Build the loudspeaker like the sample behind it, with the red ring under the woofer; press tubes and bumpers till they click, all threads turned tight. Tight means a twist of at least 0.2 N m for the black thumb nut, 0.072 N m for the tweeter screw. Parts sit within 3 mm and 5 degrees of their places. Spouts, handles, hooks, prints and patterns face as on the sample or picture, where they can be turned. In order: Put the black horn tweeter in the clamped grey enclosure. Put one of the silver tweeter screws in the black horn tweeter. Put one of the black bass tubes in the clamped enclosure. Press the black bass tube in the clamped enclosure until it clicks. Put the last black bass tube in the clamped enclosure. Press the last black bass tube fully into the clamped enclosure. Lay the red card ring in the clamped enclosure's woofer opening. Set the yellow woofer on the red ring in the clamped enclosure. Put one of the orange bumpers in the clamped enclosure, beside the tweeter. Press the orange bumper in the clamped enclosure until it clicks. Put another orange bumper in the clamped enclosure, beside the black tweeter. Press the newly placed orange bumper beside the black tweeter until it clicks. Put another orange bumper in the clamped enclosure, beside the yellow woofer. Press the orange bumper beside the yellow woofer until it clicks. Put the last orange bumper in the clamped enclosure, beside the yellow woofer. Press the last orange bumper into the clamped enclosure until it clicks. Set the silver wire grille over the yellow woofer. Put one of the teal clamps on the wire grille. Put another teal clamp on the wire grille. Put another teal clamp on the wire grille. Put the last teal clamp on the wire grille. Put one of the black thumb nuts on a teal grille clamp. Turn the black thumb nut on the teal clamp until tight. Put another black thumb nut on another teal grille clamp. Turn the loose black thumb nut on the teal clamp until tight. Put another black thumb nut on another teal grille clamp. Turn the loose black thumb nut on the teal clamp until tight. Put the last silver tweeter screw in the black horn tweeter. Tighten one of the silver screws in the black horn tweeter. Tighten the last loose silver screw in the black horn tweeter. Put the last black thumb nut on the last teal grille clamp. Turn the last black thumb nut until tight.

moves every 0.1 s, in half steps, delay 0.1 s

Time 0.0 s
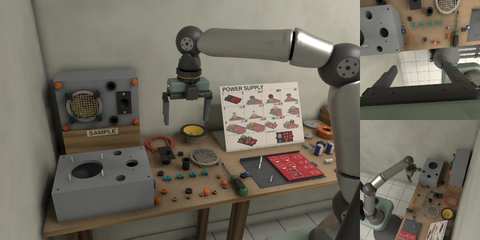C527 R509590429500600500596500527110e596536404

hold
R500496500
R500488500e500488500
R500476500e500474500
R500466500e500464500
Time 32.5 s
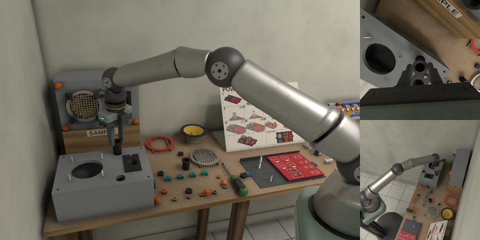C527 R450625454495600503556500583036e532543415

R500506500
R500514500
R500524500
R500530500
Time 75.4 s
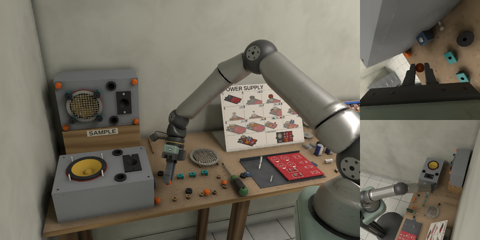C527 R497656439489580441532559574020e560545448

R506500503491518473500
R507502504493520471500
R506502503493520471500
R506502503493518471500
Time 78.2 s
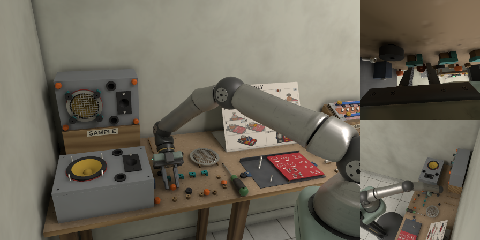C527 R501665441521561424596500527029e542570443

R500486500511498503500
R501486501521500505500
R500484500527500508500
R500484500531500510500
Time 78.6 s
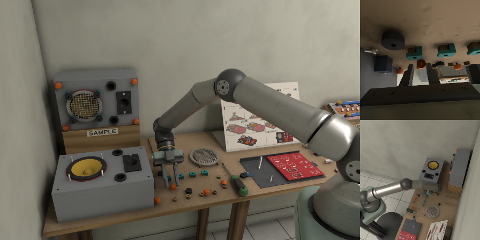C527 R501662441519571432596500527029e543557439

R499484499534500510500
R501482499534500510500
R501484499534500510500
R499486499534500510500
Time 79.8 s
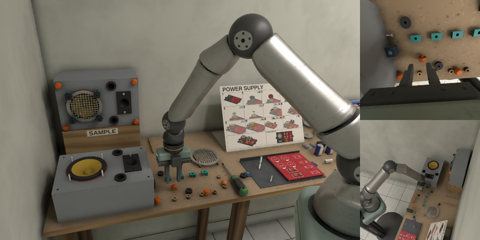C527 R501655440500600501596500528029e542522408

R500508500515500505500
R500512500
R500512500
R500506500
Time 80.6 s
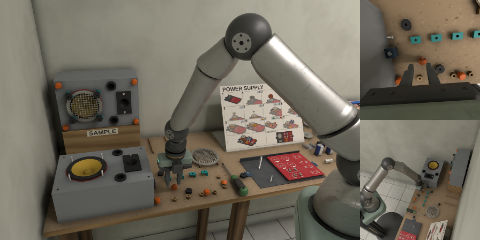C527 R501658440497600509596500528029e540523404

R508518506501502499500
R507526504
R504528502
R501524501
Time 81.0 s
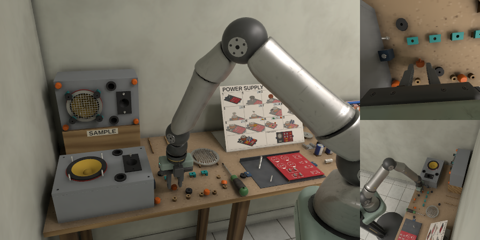C527 R502663441498599510596499527029e538526406

R500518500
hold
hold
R501500501500500500471
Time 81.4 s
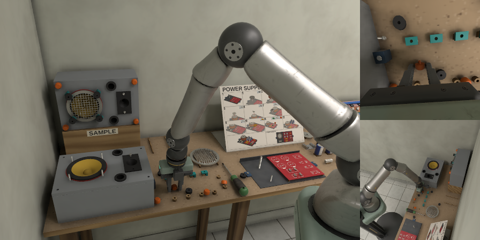C527 R502665441498599510596499527029e537528406

hold
R500500500
hold
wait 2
R500486500499502501500
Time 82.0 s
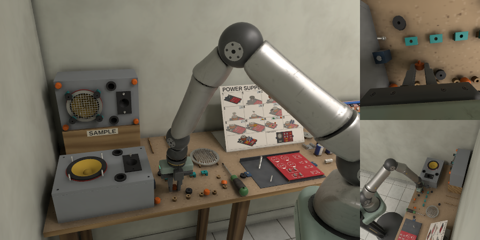C527 R502665441498599510596499527020e537528406

R500470500497502503500
R497460503488506508500
R493456504478512512500
R488454508473516515500
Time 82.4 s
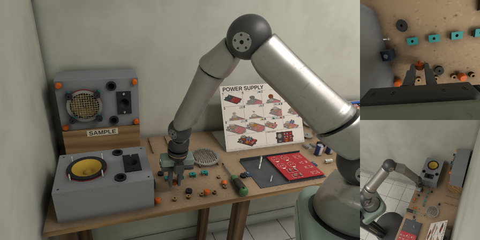C527 R502657442493600502598507521020e545522412

R484452509471516516500
R481452512470516515500
R477452513468516513500
R474454513467516514500
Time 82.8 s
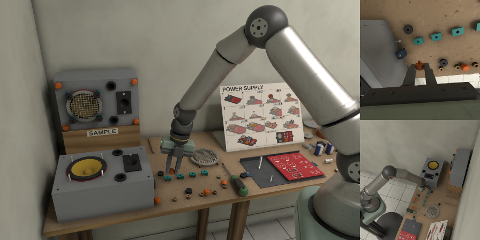C527 R498647444481596481598521505020e557520425

R474456516468516513500
R471458519467514512500
R468462519467514512500e525526548
R470464520467514509500e521530546
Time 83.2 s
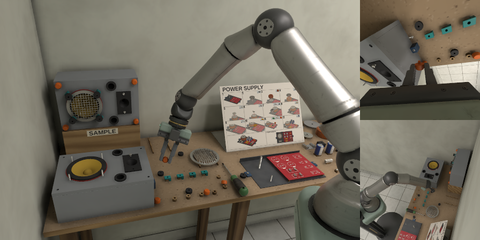C527 R491637448469587461595529488020e563523435

R470464520467514509500e514534542
R467468520467514509500
R467472520464512509500
R467476520464512506500
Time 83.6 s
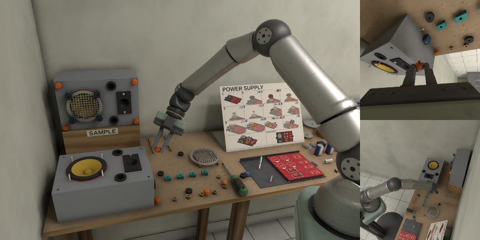C527 R484629453459572444591529470020e566532444

R467478520464512506500
R468482519464510506500
R471486519464508506500
R471490516464508506500
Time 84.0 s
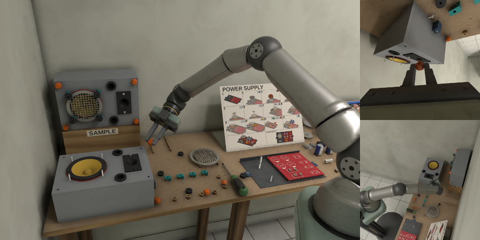C527 R477625457452552430587522456020e564545451

R472494517463508504500
R475500515465508503500
R478506512465506503500
R483510511465504503500
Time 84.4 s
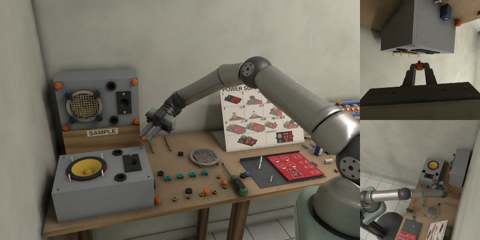C527 R472625460447533422584513448020e563557455

R486514508466504502500
R490516504472502502500
R493518504480502502500
R494520503490502501500
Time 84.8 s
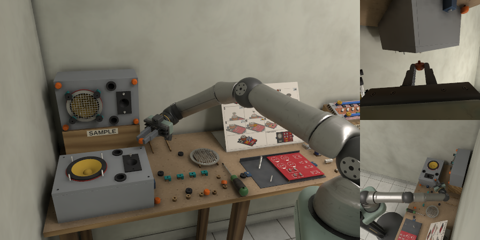C527 R469628462445513418583501445020e561575457

R499520501
R500512500
R500504500
hold
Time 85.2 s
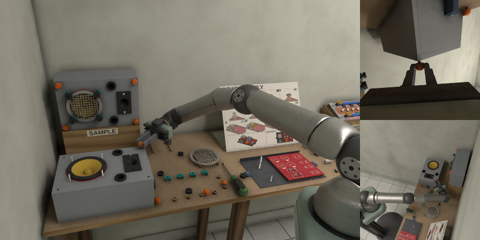C527 R469631462444511418583500444020e560581457

hold
R500502500
R499504499
R499504499
R500506500
R499506501500508500500
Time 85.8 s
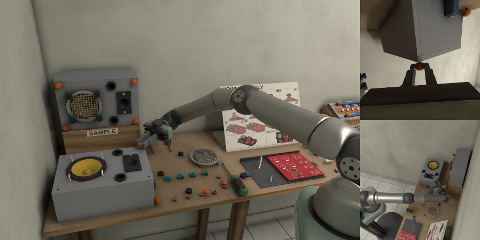C527 R469632462444511418583500444020e559582457

R499504501500518500500
R500504500500522500500
R500506500500522500500
R499504501500520500500
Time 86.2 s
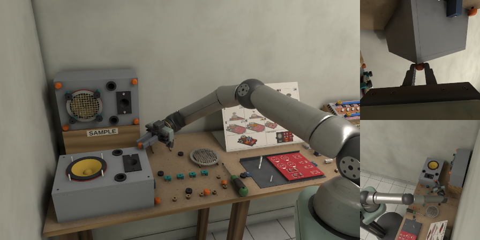C527 R468633462436511424576500435020e564575459

R500504503500520500500
R500502500500512500500
hold
hold
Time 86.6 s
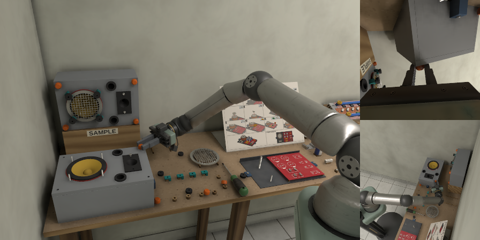C527 R468634462426510434567500426020e569570461

hold
R500500500500500500510
R500502500500500500509
hold
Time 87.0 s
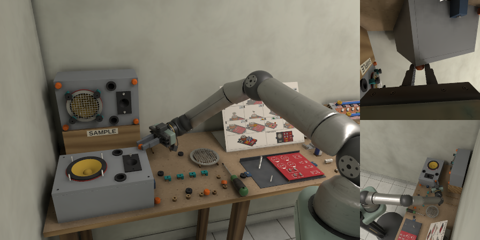C527 R468634462426511434567500426030e569570461

R500500500
R500498500501500499500
R500488500504500496500
R500480500512500492500
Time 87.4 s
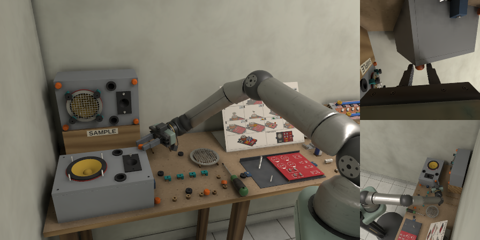C527 R468633462426513434567500426029e569568461

R500480500519500485500
R501484501525498480500
R501486501528498477500
R500488500528498477500
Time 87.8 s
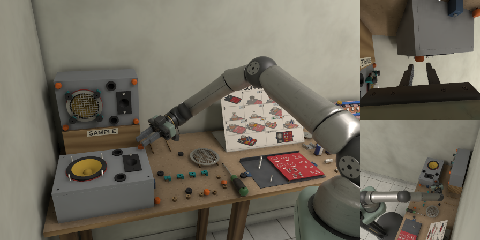C527 R468629463430534437568504426029e567554456

R501490501529496478500
R501492501528496477500
R501494501528498477500
R500496500528496477500
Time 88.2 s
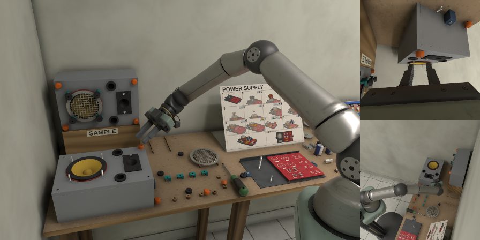C527 R469627463438556445570507429029e563544450

R501498501528496477500
R501498501529496476500
R501500501528496474500
R500502500526496475500
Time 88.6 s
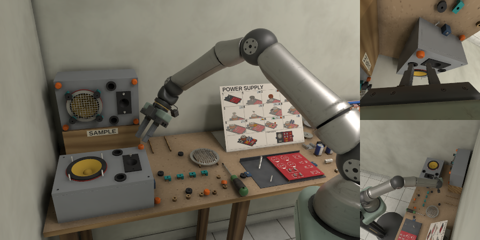C527 R469627463454579459574508433029e555534437

R501502501526494475500
R501504501526494475500
R500504500526494475500
R501506501526494475500
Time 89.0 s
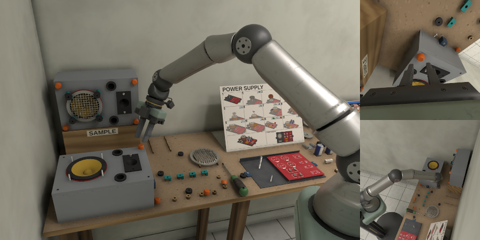C527 R469627463472593475578507438029e548531427

R501508501525494474500
R500510500525494474500
R500510500524494475500
R500508500522496477500
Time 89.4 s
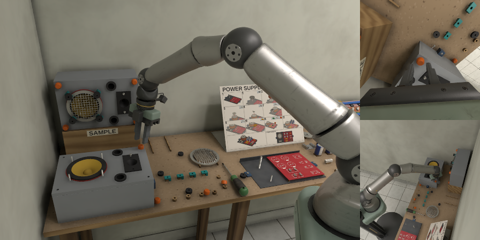C527 R469629464489599490582503442029e541532420

R501514501515498484500
R500516500509498492500
R501510501504498496500
hold
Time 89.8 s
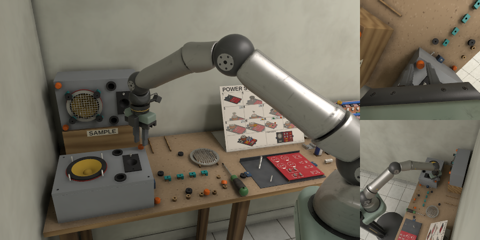C527 R470632464500600500583500444029e535535414

hold
hold
R500500500500500500471
hold
hold
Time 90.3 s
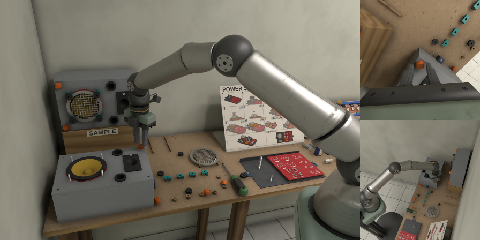C527 R470632464500600500583500444015e535536414

hold
R500504500
R500510500
R501516499
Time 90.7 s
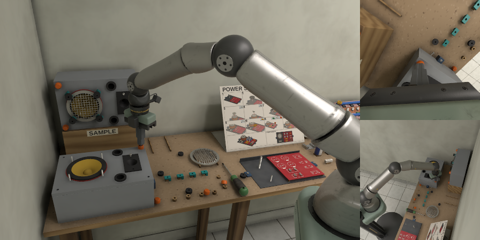C527 R470633464500600500583500444000e535536414

R501520499
R501528499
R501538499
R503546497
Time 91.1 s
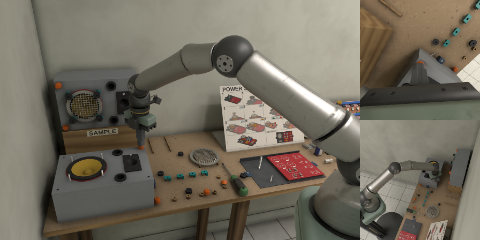C527 R470633464500600501583501444000e535537414

R503550497
R503552497
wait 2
R503556497
R503560497
hold
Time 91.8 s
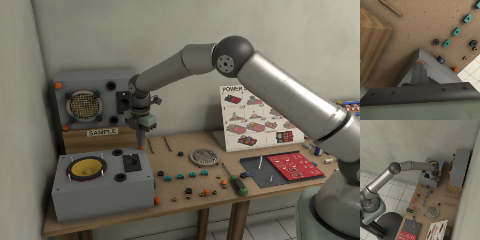C527 R470633464499600501583502444000e535537414

hold
R501528499
R500500500
R501484499499502499500
R503470497500504503500
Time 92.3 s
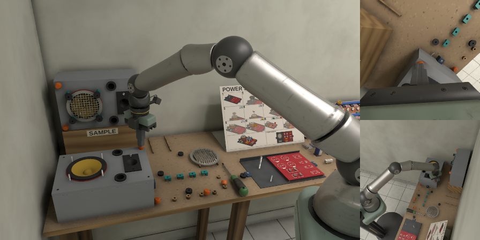C527 R470633464501600500583499444000e535537414

R510464488498514504500
R521466472498524507515
R534478455497530508500
R546494441495532510515
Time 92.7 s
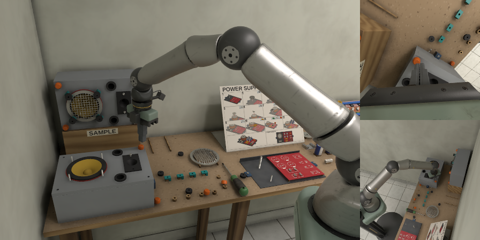C527 R472626460497600499577502436014e538529411

R553512434494530508500
R558526430496530507500
R555540430494528505500
R552548432494526505500
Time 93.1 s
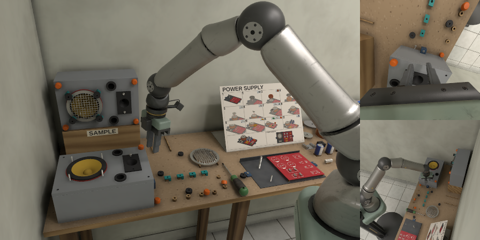C527 R483628446490599497559504419029e546516402

R549558438494526505500
R544566445494526505500
R536572456493524507500
R528572466493522507500
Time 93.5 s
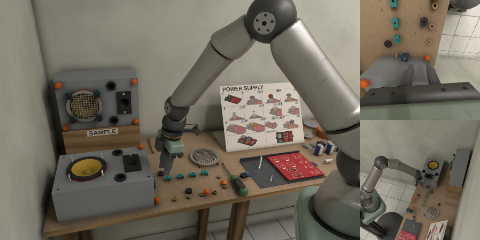C527 R495643431483599495539502408029e549513401

R518564478496518504500
R510554488496510501500
R503536494497504500500
R500522500
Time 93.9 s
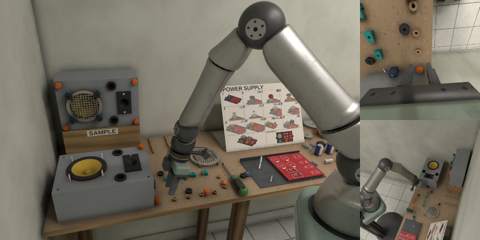C527 R499656426480598494528499404029e546519408

R499510499
hold
hold
hold
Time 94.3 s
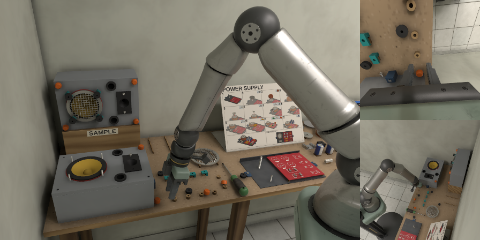C527 R499658426480598494528500404029e545520409

R490500498e500502503
R480498496e493504496
R470498495
R466498493
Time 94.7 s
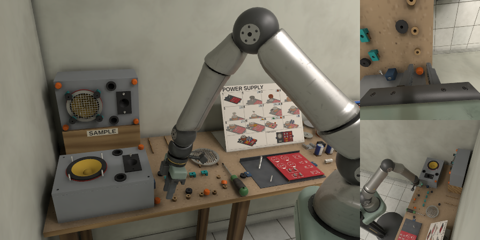C527 R495657426480598494528500404029e544521407

R466504493
R468510495
R479522498
R490530498
